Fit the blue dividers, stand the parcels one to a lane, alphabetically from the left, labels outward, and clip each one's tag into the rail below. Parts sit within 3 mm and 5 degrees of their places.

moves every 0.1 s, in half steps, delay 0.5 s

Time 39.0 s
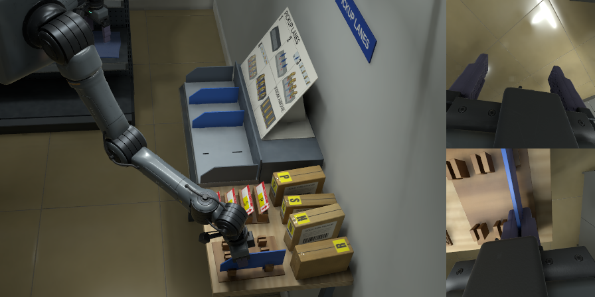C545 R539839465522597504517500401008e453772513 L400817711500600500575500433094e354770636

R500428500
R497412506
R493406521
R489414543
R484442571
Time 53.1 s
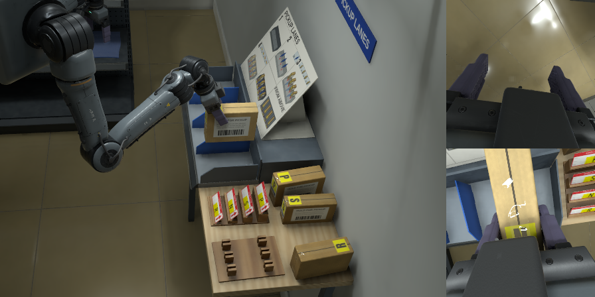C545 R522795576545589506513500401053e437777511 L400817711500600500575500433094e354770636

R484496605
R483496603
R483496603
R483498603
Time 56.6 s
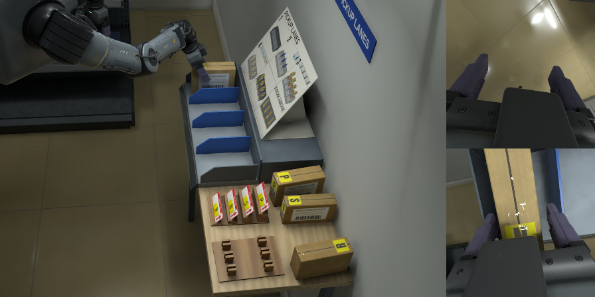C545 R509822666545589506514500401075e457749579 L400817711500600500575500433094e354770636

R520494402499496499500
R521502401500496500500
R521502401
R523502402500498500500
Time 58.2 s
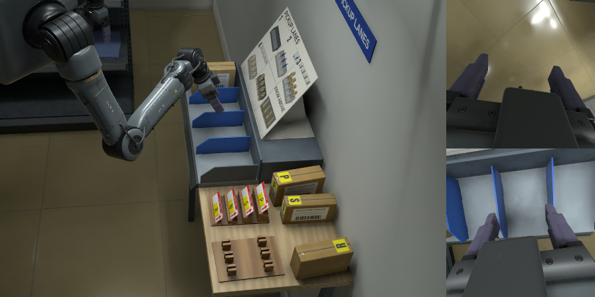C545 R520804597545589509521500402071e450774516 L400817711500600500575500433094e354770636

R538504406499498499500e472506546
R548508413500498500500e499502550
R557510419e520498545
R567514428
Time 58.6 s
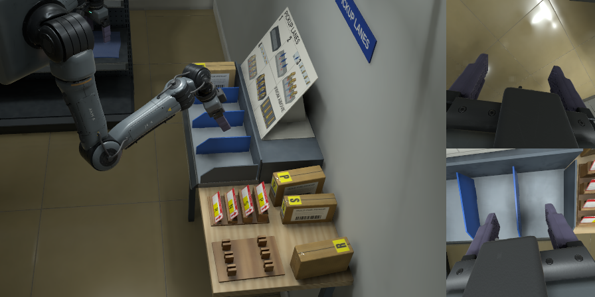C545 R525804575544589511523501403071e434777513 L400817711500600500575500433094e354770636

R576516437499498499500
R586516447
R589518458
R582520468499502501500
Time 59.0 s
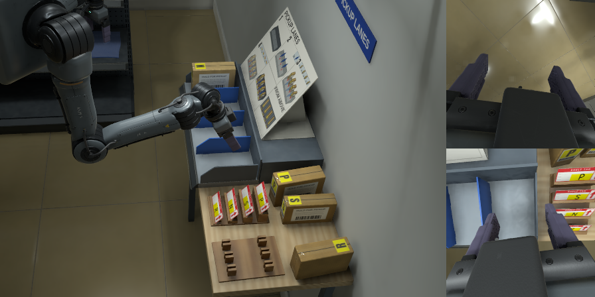C545 R533805555544589512526500403071e427779522 L400817711500600500575500433094e354770636

R572518475
R555512484
R537508491
R517504497
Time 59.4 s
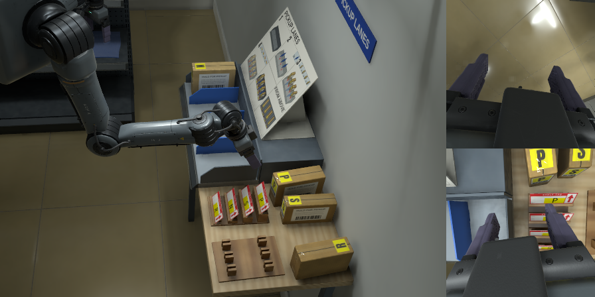C545 R550809541544589513527500404071e439777526 L400817711500600500575500433094e353770636

R504502499
hold
hold
R514516505
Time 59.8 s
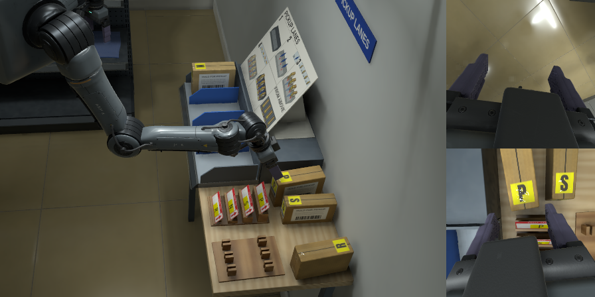C545 R566813535543589512527500404071e454773522 L400817711500600500575500433094e353770636

R528534508
R537544511
R538552512
R533552510
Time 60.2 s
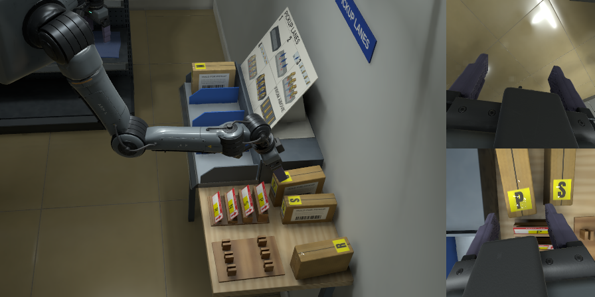C545 R568814534544589512526500404071e456772521 L400817711500600500575500433094e353770636

R526548505
R518540504
R513532504
R507518504
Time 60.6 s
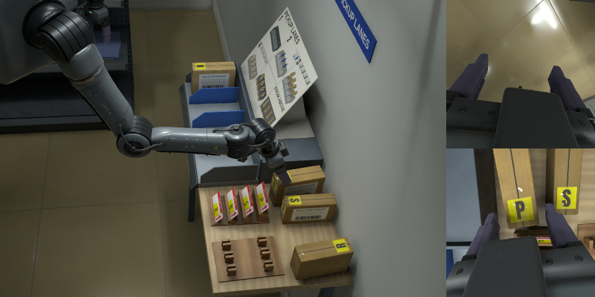C545 R573820536544589512526500404071e461769519 L400817711500600500575500433094e353770636

hold
hold
R500500500500500500460
R500500500500500500460
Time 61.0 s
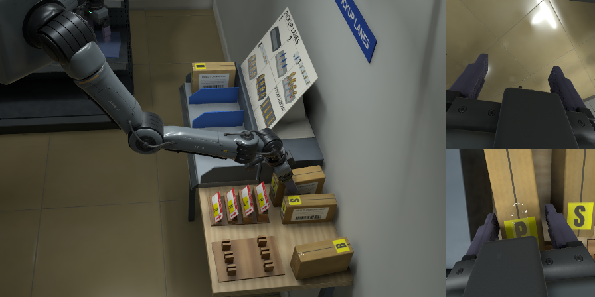C545 R579831537543589512526500404071e468765519 L400817711500600500575500433094e353770636

R500500500500500500460
R500500500500500500460
R500500500500500500490
R500500500500500500490
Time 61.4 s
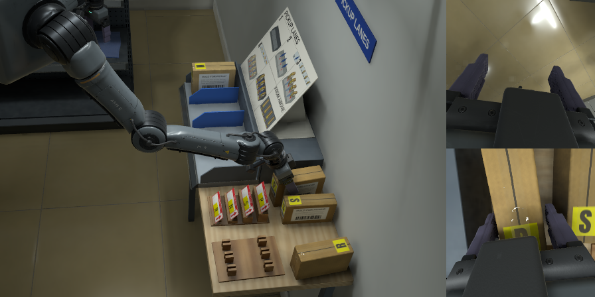C545 R580833538544589512526500404071e469764520 L400817711500600500575500433094e353770636

R500500500500500500490
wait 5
R497478500
R496454499
R499428499
R496408499
R493396499
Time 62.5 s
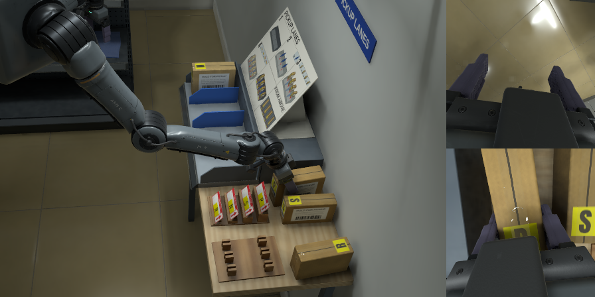C545 R580833538544589512526500404059e469764520 L400817711500600500575500433094e353770636

R489396500
R467408499501502499500
R441428498500506497500
R415460501500508497500
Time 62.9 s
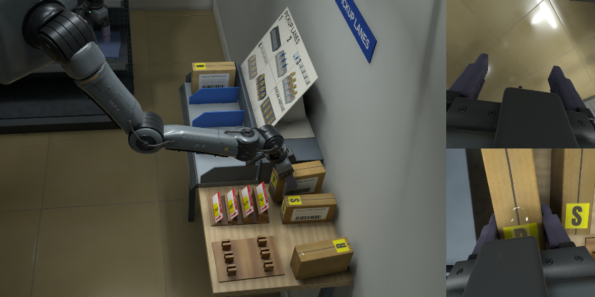C545 R579825538543590512526500404059e467765520 L400817711500600500575500433094e353770636

R402486503500508500500
R398498501500508500500
R397498503501508499500
R398498510501508499500
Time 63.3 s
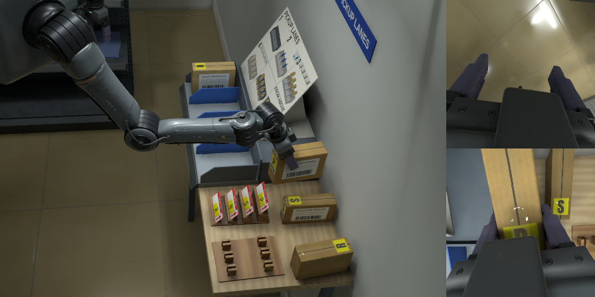C545 R575803538543589512526500403059e463768524 L400817711500600500575500433094e353770636

R404498524500508500500
R417498548500506500500
R432496570500504500500
R452496587
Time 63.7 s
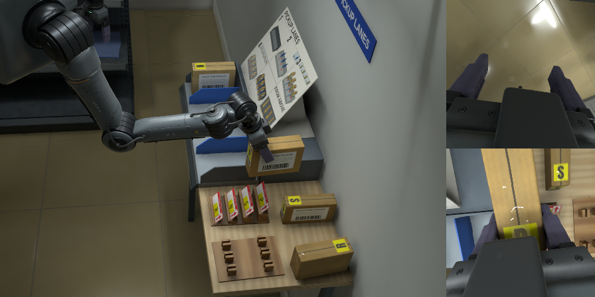C545 R554799538544589508520499402059e445775529 L400817711500600500575500433094e353770636

R469498598501500499500
R479498605
R479498605
R480498603
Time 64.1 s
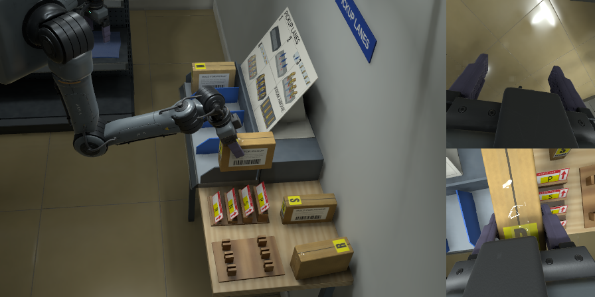C545 R533799544545589506514499401059e426779525 L400817711500600500575500433094e353770636

R481496605
R483496603
R483496603
R481498602
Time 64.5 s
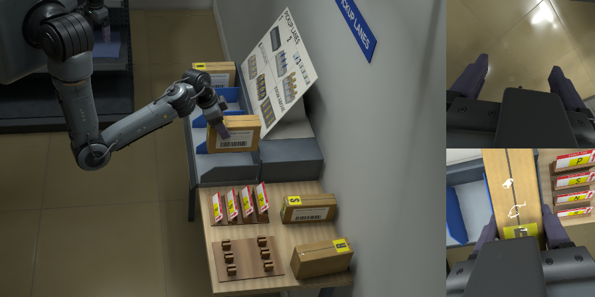C545 R524799564545589505513499401059e431778512 L400817710500600500575500433094e353770636

R481498602
R481496602
R483496601
R483502601
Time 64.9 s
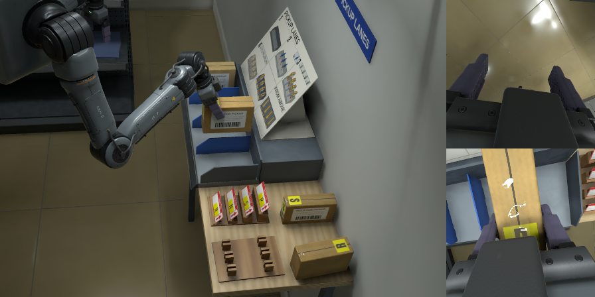C545 R520799587545589505513499401059e445775514 L400817711500600500575500433094e353770636

R483514595
R490546571
R498576542
R502588516
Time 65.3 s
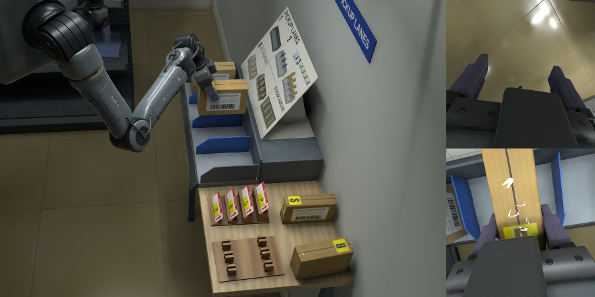C545 R516799610545589505513499401059e457771527 L400817711500600500575500433094e353770636

R504580504
R504562499
R503544497e508496500
R501532499
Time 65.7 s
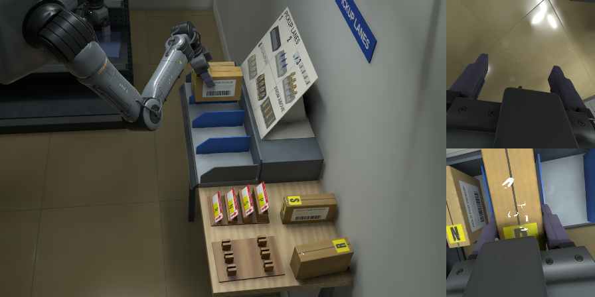C545 R513804630545589505513499401059e463766541 L400817711500600500575500433094e353770636

R503522500
R500510500
R500502500
R500500500
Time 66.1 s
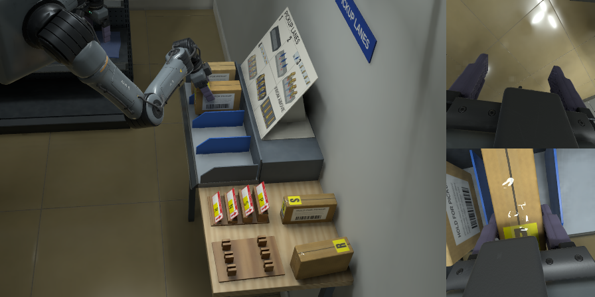C545 R513822632545589506513500401059e463766543 L400817711500600500575500433094e353770636

hold
R500498500
hold
hold
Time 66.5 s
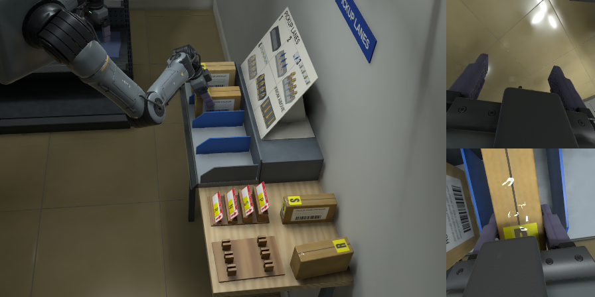C545 R514827632545589506514500401059e464765543 L400817711500600500575500433094e353770636

hold
R500500500500500500522
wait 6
R497484500
R493464499
R489440497
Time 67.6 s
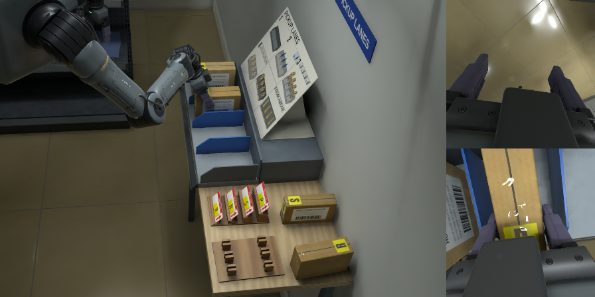C545 R514827632545589506514500401070e464765543 L400817711500600500575500433094e353770636

R487422493500500500483
R495430468
R509452433
R519478406499502499500
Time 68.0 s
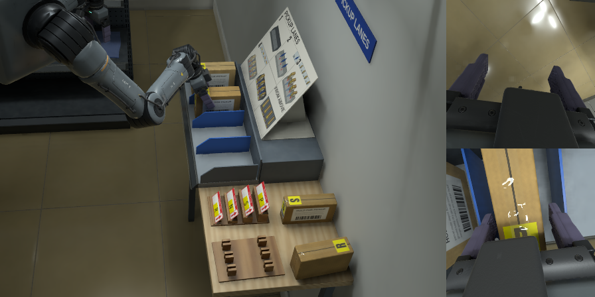C545 R513826632545589506514500401081e464765543 L400817711500600500575500433094e353770636

R523492399
R526498399
R527500401
R526500399
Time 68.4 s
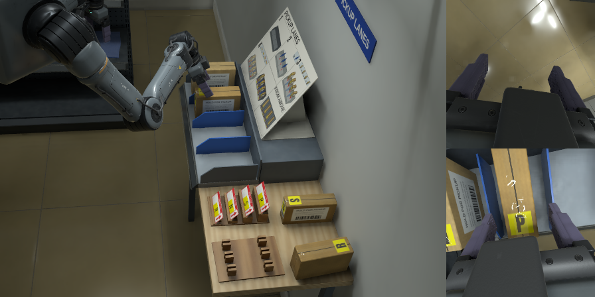C545 R511811629545589507514500401081e462767539 L400817711500600500575500433094e353770636

R526498399
R526498399
R524500401500502497500
R526500402
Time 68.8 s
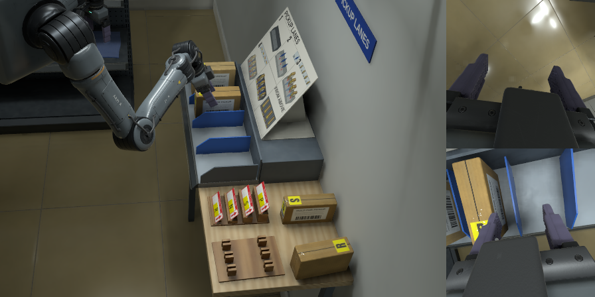C545 R516807608545589506513500401064e457771522 L400817711500600500575500433094e354770636

R530498401
R533498403
R537500405
R546504408e483506526
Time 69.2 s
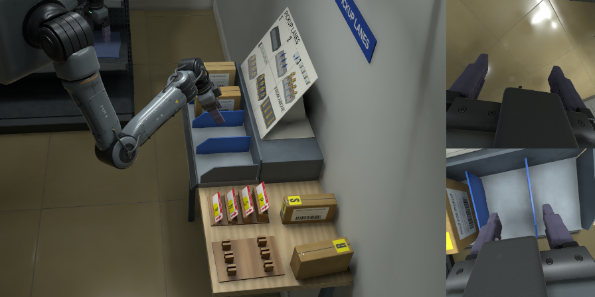C545 R522807585545589506513500401064e446774510 L400817711500600500575500433094e354770636

R553506412500502500500e507504527
R563504416e524500524
R568508421e538496518
R573510428
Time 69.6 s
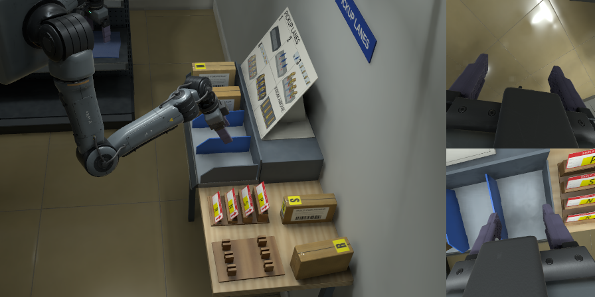C545 R528807563546589506513500401064e433776507 L400817711500600500575500433094e354770636

R578510434
R583510438
R584512440
R579512445499500501500
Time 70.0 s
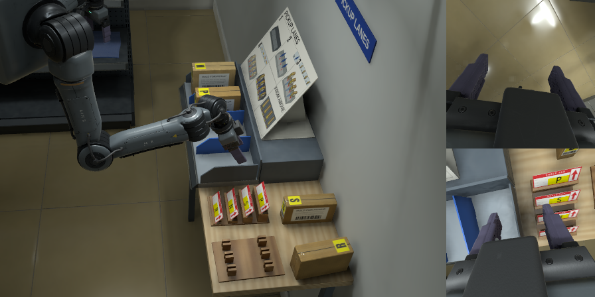C545 R540808543546589506512501401064e433777513 L400817711500600500575500433094e353770636

R570510451
R555508464
R536506477
R520502488
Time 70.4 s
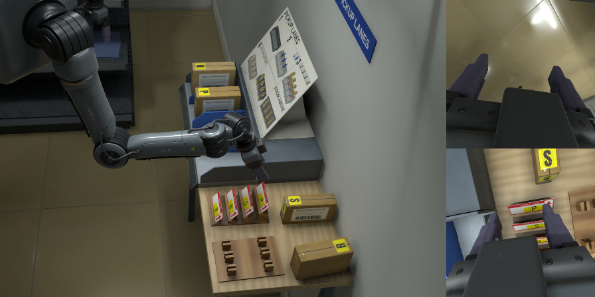C545 R557811528546589506512501401064e447774513 L400817711500600500575500433094e353770636

hold
hold
hold
R507518501
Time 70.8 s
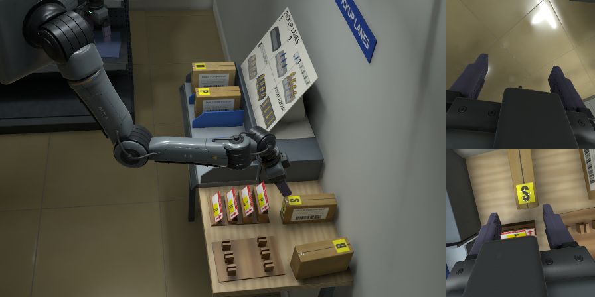C545 R572813517545589506512501401064e461768508 L400817711500600500575500433094e353770636

R518534501
R527546504
R531554505
R530556504
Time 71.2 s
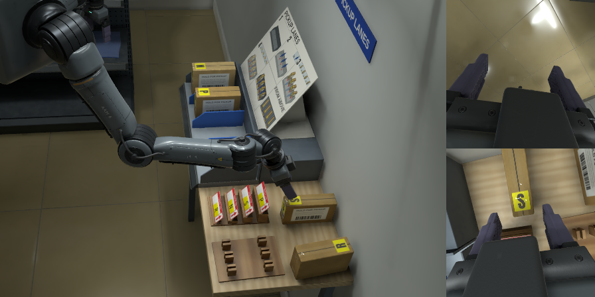C545 R575814516545589506512500401064e463766507 L400817711500600500575500433094e353770636

R528554502
R523548503
R520542503
R516536501
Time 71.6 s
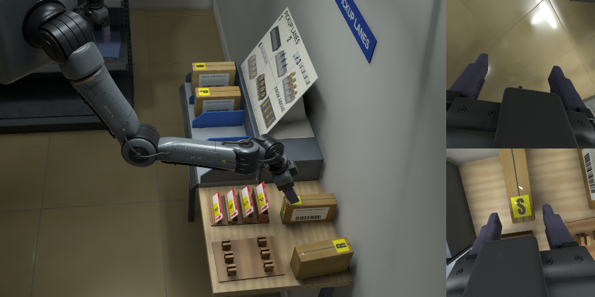C545 R578820516545589506512500401064e466764506 L400817711500600500575500433094e353770636

R511526500
R506514500
hold
hold
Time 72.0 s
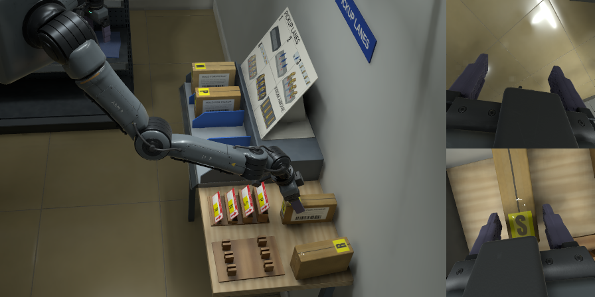C545 R585832517545589506512500401064e474759508 L400817711500600500575500433094e353770636

R500500500500502500460
R499500501500502500460
R500500503500500500460
R500502500
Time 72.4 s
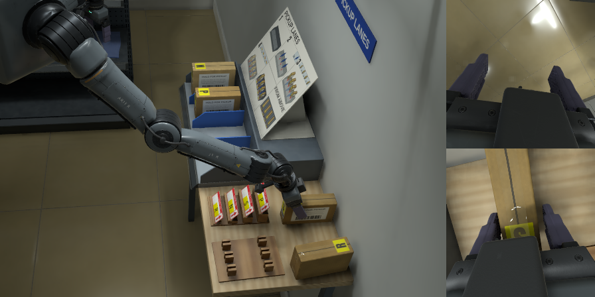C545 R587838517545589506512500401064e480754511 L400817711500600500575500433094e353770636

hold
hold
hold
hold
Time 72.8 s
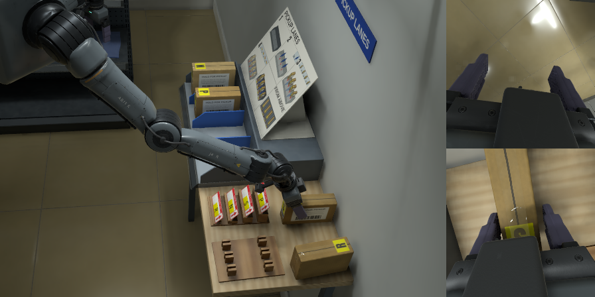C545 R587838517545589505511500401064e480755511 L400817711500600500575500433094e353770636

R500500500500500500460
R500500500500500500490
R500500500500500500490
R500500500500500500490
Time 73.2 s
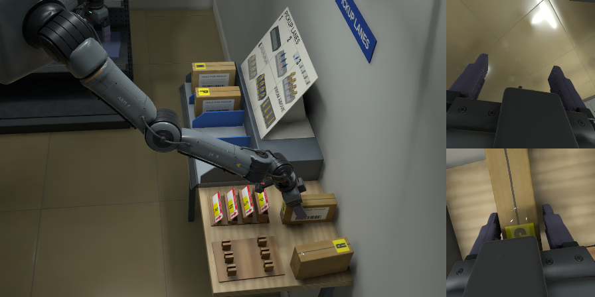C545 R587839517545589505511500401064e480754511 L400817711500600500575500433094e353770636

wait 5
R500478500
R497452500
R496424499
R492408500
R490398502
R486398503
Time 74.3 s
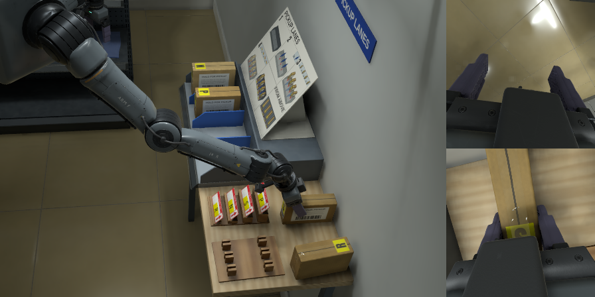C545 R587839517545589505511500401049e480754511 L400817711500600500575500433094e353770636

R462414513
R434438522
R411470531
R401492535
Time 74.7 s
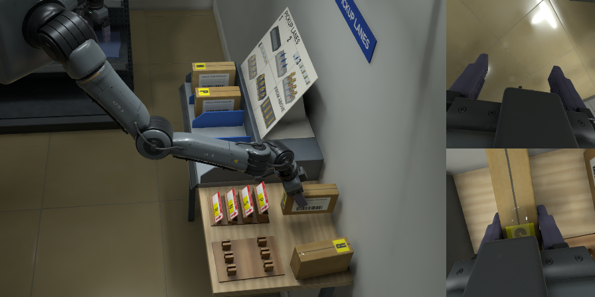C545 R586824517545589505511500401049e474759508 L400817711500600500575500433094e353770636

R400500537500498500500
R400500539
R400500539
R401502541
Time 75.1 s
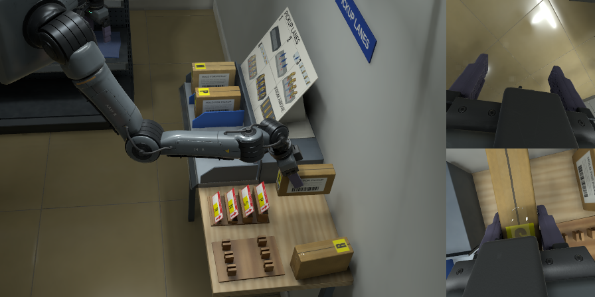C545 R577805520545589505511500401049e466765511 L400817711500600500575500433094e353770636

R406502551500498500500
R412500562
R426500576
R442500588
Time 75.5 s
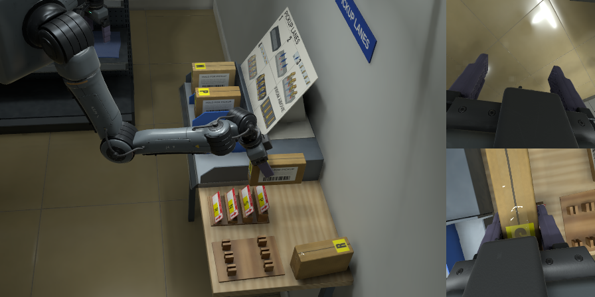C545 R555804527546589505512500401049e447775519 L400817711500600500575500433094e353770636

R456502597503498500500
R467512599
R478544582
R489576554e574468416
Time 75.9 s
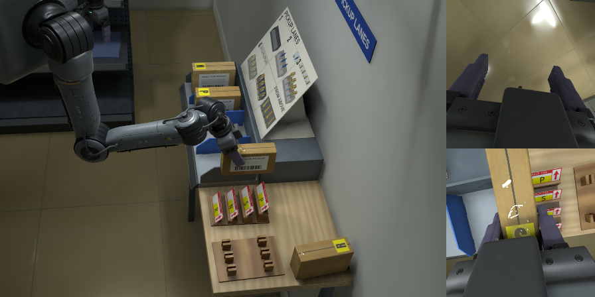C545 R534804538546589505512499401049e428779521 L400817711500600500575500433094e353770636

R496592524
R502590507
R501572501
R503550500500500500500
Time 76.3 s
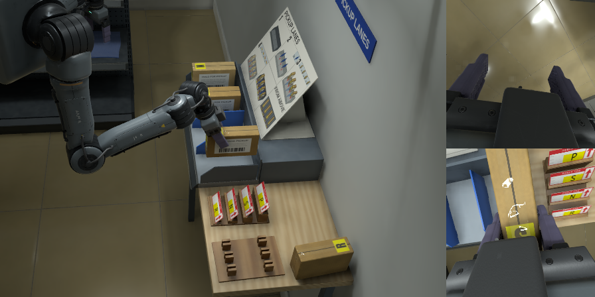C545 R523805558545589505513500401049e428777508 L400817711500600500575500433094e353770636

R503536500
R503526500
R501512499
hold
